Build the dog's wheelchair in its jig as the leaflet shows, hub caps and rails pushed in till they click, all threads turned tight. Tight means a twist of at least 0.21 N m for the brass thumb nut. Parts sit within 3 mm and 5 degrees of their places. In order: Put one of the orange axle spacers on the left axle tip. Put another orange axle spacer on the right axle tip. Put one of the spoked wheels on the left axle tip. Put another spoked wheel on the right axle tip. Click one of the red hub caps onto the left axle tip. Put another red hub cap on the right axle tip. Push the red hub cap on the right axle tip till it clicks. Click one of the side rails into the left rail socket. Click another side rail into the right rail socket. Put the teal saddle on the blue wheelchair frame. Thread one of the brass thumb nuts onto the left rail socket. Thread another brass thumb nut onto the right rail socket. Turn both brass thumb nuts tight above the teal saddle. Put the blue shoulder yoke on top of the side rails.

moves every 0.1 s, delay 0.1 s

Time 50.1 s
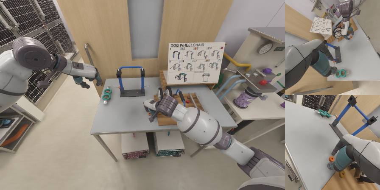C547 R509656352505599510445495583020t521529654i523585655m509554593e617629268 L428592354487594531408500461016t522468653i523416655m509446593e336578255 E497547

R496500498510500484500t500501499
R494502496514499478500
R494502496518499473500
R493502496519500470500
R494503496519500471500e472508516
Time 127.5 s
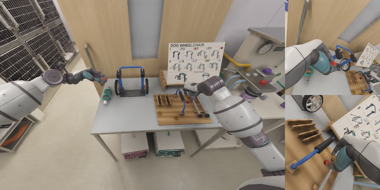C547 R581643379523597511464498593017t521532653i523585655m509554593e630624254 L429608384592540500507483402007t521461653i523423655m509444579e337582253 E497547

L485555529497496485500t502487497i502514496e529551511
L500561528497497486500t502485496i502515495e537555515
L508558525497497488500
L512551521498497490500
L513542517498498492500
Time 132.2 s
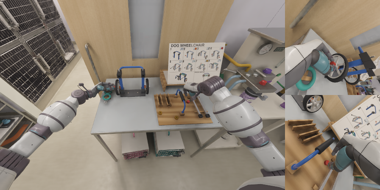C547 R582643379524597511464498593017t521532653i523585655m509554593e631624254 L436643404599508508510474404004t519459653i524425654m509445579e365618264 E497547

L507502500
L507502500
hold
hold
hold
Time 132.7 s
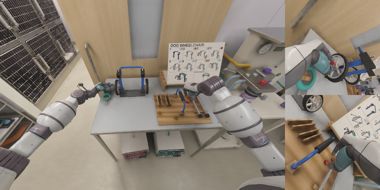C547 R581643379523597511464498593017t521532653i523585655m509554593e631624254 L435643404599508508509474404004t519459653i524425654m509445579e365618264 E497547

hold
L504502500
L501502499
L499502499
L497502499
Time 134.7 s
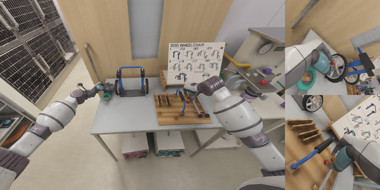C547 R581643379523597511464498593017t521532653i523585655m509554593e630624254 L434643404599508507509475404003t518459653i524427654m509445579e364618263 E497547

R503512500 Lt502489497i501509497
R505519501 Lt500501500i501500500
R506521502 Li500499500
R505520501
R504515501 Lt500500499i500500499
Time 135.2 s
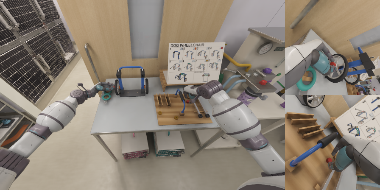C547 R584652379523597510464499593017t521532653i523585655m509554593e630626250 L434643404599508507509475404007t518462653i524425654m509445579e364618263 E497547

R503511501 Lt500502500i499498500
R501508501 Lt501508500i498492500m500501505
R500505500 Lt503509500i498488501m500500507
Lt503505500i499489500m500500505
Li500497500m500503505
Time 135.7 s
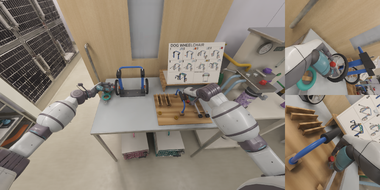C547 R584655380523597511464498593017t521532653i523584655m509554593e630626250 L435643404599508507509475404019t520470653i523415654m509445584e364619263 E497547

Li500502500m500500507
Rt500499501 Lm500500507
hold
Rt500500501i500499500 L499500500t500499501
Rt500504500i500496500 L492501499
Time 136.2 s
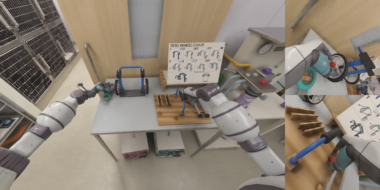C547 R584655380523597511464498593017t521532653i523584655m509554593e630626250 L435643404599508507509475404019t521470653i523415654m509446593e364619263 E497547

R500501500t500507500i501492500 L483501498501501501500
Ri501490500 L474495493504504505500
Rt500507499i500495500 L470485488508507511500
Rt500501500i500499500 L470475482512511517500
R500502499t501507498i501495498m500500499 L474469479515514521500e472469495
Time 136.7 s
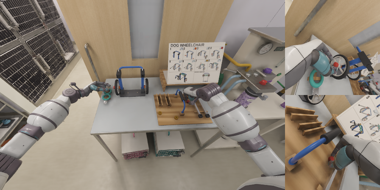C547 R584655380523597511464498593009t521537654i523577655m509554593e630626250 L423640399598519501505483402018t521469654i523415654m509446593e360616261 E497547

Rt502512497i502489497m500500496 L484463479517516522500e473466497
Rt502516495i503484495 L494462480517516523500
Rm500500496 L501461480517516524500
R500500499m500500496 L503461480518517524500
R498495498m500500496 L503460480518517524500
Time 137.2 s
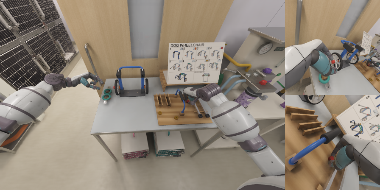C547 R584655380523597511464498593006t521539653i524577655m509554588e629626249 L417622388580559488479509403018t521469654i523415654m509446593e347599259 E497547

R496487498t501512497i501487496m500500496 L502460480517517524500
R496475499500499500500t501507499i501491498m500500496 L503460479517517523500
R497468498500496500500t501505499i501493498m500500496 L504463478517517523500
R499461491499492500500m500500496 L506467476517517523500e488472499
R503461481499488500500t501508498i501493498m500501497 L508470475517516523500
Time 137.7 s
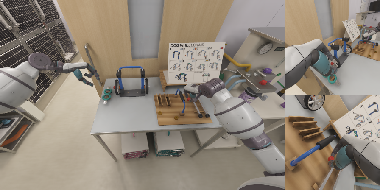C547 R583644378523597512460498592007t521538653i524577655m509555582e632624252 L418604377544589493445521420018t521469654i523415654m509446593e340584258 E497547

R507476466500486500500t501510498i501491498m500501498 L511476473516516522500
R510496452500487500500t501512497i501489497e529478453 L513480472515515521500
R510509445499488501500t502513496i502487496e525481444 L514486472514514520500
R510509447499488501500t502514496i502485496e509498443 L515488473514514519500
R509513450499488500500t502515496i502485495e495511443 L515495474512513518500
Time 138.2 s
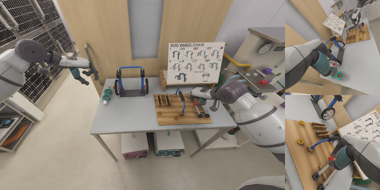C547 R586637358520596517441499580007t521539653i524577655m509556579e645612236 L422593364507599514418514444018t521469654i523415654m509446593e334573256 E497547

R507519453499488500500e495507444 L514497477511512516500
R505525462499489500500 L512498481509509513500
R501531478499491500500 L510501485506507509500
R498529494499495500500t502513496i502488496 L507500491504504505500
R498523501499498500500t502509498i501493498m500500499 L502501497501502502500
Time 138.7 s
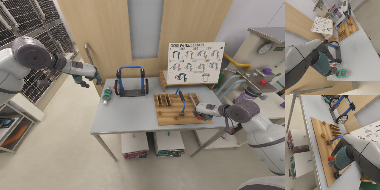C547 R588649340517596520426499568007t521538653i524576655m509556579e644614212 L428592355487594531408501460018t521469654i523415654m509446593e333569255 E497547

R499514501t502507498i501494498
R499506500500499500500
hold
Rm500500501
L501500500
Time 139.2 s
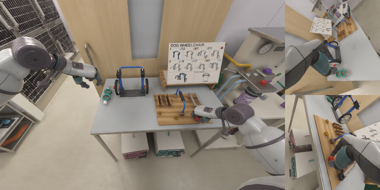C547 R588654340517597520425499566008t522538653i524577655m509555578e643615211 L428592354487594531408500461018t521469654i523415654m509446593e333569254 E497547

hold
R500500500
R500501500
R500502500
R500504500
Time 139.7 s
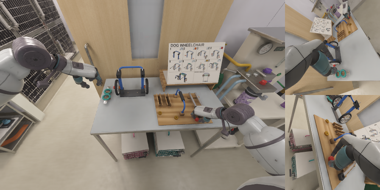C547 R588654340517597520425499567008t522538653i524577655m509555579e643615211 L428592354487594531408500461018t521469654i523415654m509446593e333569254 E497547

R500505500
R500505500
R500500500t501509498i501492498
Rt501510498i501491498
hold
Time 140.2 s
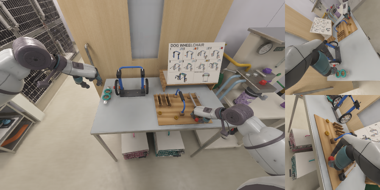C547 R588655340516597520425499567008t521538653i524577654m509555579e643615211 L428592354487594531408500461018t521469654i523415654m509446593e333569254 E497547

hold
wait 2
Rt501506499i501494499
Rt500501500i500499500
R501500500t500499500i500501500
hold
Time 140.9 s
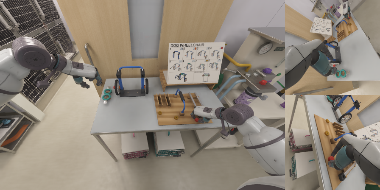C547 R588655340516597520425499567009t521537654i523577655m509555579e643615211 L428592354487594531408500461018t521469654i523415654m509446593e333569254 E497547

Rt500499500i500501500
Ri500501500
Rt500496500i499504500
Rt501493499i499508499m500498504
Rt500494500i499507500m500497506
Rm500498509
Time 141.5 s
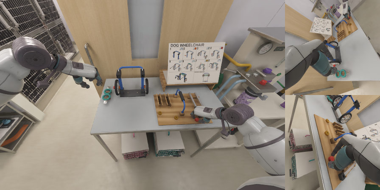C547 R588655340517597520425499567015t521533653i523582655m509555580e643615211 L428592354487594531408500461018t521469654i523415654m509446593e333569254 E497547

Rt500499500m500500508
Rm500502507
Rm500500503
Rm500501502
hold
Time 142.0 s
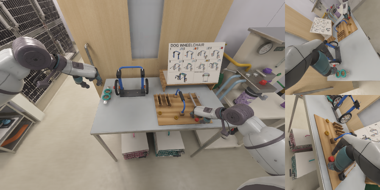C547 R588655340517597520425499567020t521530653i522587655m509554592e643615211 L428592354487594531408500461018t521469654i523415654m509446593e333569254 E497547

Rm499501501
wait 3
R500498500502500499500
R500497499504500497500
R499499498507500494500
R497501497511500490500
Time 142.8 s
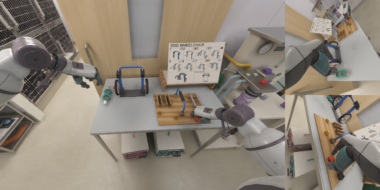C547 R588654340521595525425499567020t521530653i522587655m508554592e642616208 L428592354487594531408500461018t521469654i523415654m509446593e333569254 E497547

R496502497516500486500
R495502496519500483500
R496503495521500481500
R496503496522500480500
R496504496519500482500
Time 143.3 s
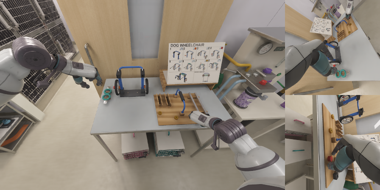C547 R588654340543575550425499566020t521530653i522587655m508554592e632624196 L428592354487594531408500461018t521469654i523415654m509446593e333569254 E497547

R497503497515500486500e460521469
R498502499511500490500
R499502499507500493500
hold
hold
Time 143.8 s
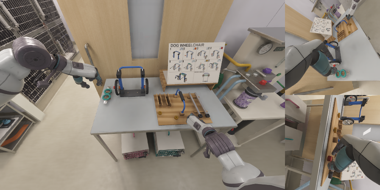C547 R587654339556553563425499566020t521530653i522587655m508554592e615633183 L428592354487594531408500461018t521469654i523415654m509446593e333569254 E497547

hold
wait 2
R501502500
R502503500
R502504499
R501504499
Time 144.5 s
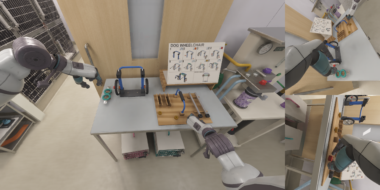C547 R588655339556553564425500566020t521530653i522587655m508554592e614633182 L428592354487594531408500461018t521469654i523415654m509446593e333569254 E497547

R500503500
hold
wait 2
R500501500
R500503500
R500505500
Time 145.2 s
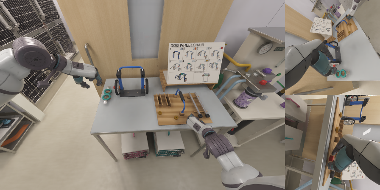C547 R588656339556553564425499566020t521530653i522587655m508554592e614633182 L428592354487594531408500461018t521469654i523415654m509446593e333569254 E497547

R500500500
hold
Ri500499499
hold
hold
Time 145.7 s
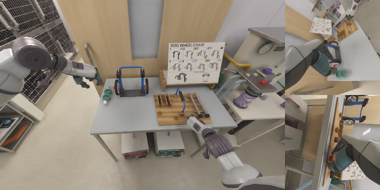C547 R588656339556553564425499566020t521530653i522586654m508554593e614633181 L428592354487594531408500461018t521469654i523415654m509446593e333569254 E497547

hold
Rt500503500i500499500
R501500500t500507500i500495501
Rt500510500i501492501
Rt500510500i501489500
Rt501502500i501495499
Rt501507498i502490497m500500497
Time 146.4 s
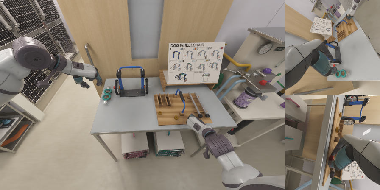C547 R588656339556553564425499566008t521539653i523580656m508554592e614633182 L428592354487594531408500461018t521469654i523415654m509446593e333569254 E497547

R500501499500500500500t501513496i502485495m501500496
Rt501514496i502484496
Rm500500496
Rm500500496
R501501500m500500496
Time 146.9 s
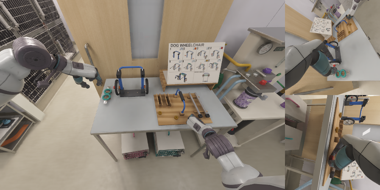C547 R588656339556553564425499566006t521540653i523578655m509555588e614633181 L428592354487594531408500461018t521469654i523415654m509446593e333569254 E497547

Rm500500496
hold
Rm500500496
hold
Rm500501497
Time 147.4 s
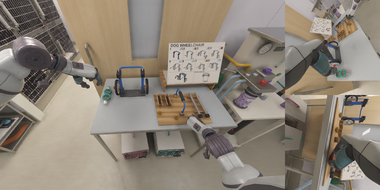C547 R588656339556553564425499566006t521540653i523578655m509555582e614633181 L428592354487594531408500461018t521469654i523415654m509446593e333569254 E497547

R501497500500500500500
R501489500
R500478503500500501500t501511497i502488497m500500499
R500469507499500502500t501507498i501493498
R502463517497501504500t501505498i501494498
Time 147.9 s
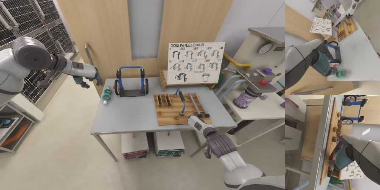C547 R588652339555553564425498566007t521540653i523578655m509556579e616632182 L428592354487594531408500461018t521469654i523415654m509446593e333569254 E497547

R505460533496502506500
R502458541495504509500t501507498
R494456538494505513500t501507499e520498572
R482456531492505516500e511500573
R467463523490506520500e509495573
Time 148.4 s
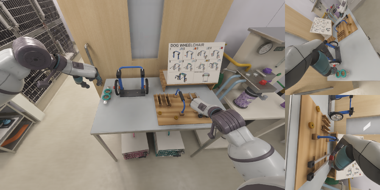C547 R587631354550565557429493570008t522539653i523578655m509556579e628631210 L428592354487594531408500461018t521469654i523415654m509446593e333569254 E497547

R456472518489508523500e503495571
R452484521487510526500e483507568
R450493528486511528500t501509498i501492498e459522565
R448496535486511529500e444526562
R447499537486511529500i501491498
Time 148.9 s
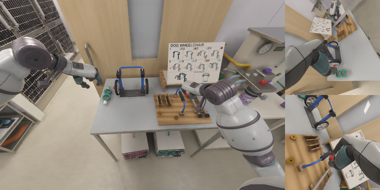C547 R565620365524591535446483582008t522539653i523578655m509556579e622634247 L428592354486594531408500461018t521469654i523415654m509446593e333569254 E497547

R448500538487512529500t501511497i502490497
R449501537487513529500t501512497i502488497
R452506539487512528500t501513496i502486496
R456515541488512527500t501514496
R464527543490511523500
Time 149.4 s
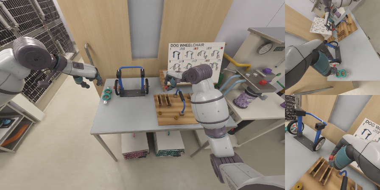C547 R536621384478597509474485595007t522540653i524578655m509556579e590643272 L428592354487594531408500461018t521469654i523415654m509446593e333569254 E497547

R473537543492510519500
R481538538495508514500e478503506
R486534531497506510500e493500504
R490526522499504506500e497499503
R492518515500503503500
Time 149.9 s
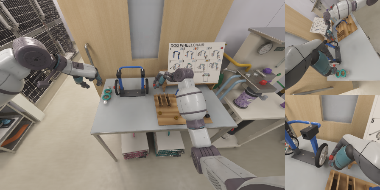C547 R520636404449586500492495600007t522540653i523578655m509556578e573645279 L428592354487594531408500461018t521469654i523415654m509446593e333569254 E497547

R495510507
Rt501513496i502487496
R501501500t501508498i501492498
Rt501505499i501495499
hold
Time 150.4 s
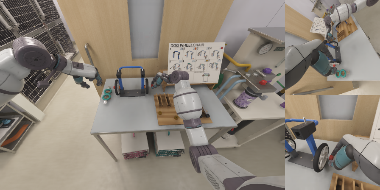C547 R517640408446584501495495600007t522540653i523578655m509556578e571645280 L428592354487594531408500461018t521469654i523415654m509446593e333569254 E497547

hold
hold
hold
R499501500500499500500
R497502500500498501500
R496502500500497501500
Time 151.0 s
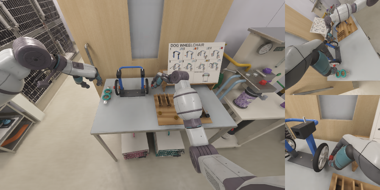C547 R517641408446584501494495600008t522539653i524579655m509556578e571645279 L428592354487594531408500461018t521469654i523415654m509446593e333569254 E497547

R496502500500498501500
R496500500500499501500
R496500500500499501500
R497500500
R497500500
